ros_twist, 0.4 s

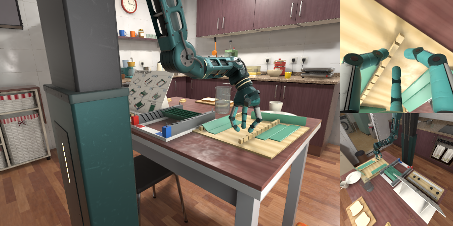R 429 -109 64, 0 0 -100, 1 100 0, 33, tips 0 -25 153, 21 12 153, -22 13 152. Base. Camera -252 -448 322, 64 73 -26, 75 -66 -2

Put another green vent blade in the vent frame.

twist: {linear: {x: 0.001, y: -0.003, z: -0.021}, angular: {x: 0.02, y: 0.00, z: 0.00}}
gripper: {position: 0.033}
thumb: {thumb_x: 0.000, thumb_y: 0.000, thumb_z: 0.000}
index: {index_x: 0.000, index_y: 0.000, index_z: 0.000}
middle: {middle_x: 0.000, middle_y: 0.000, middle_z: 0.000}
cmd_vel: {linear: {x: 0.000, y: 0.000}, angular: {z: 0.000}}
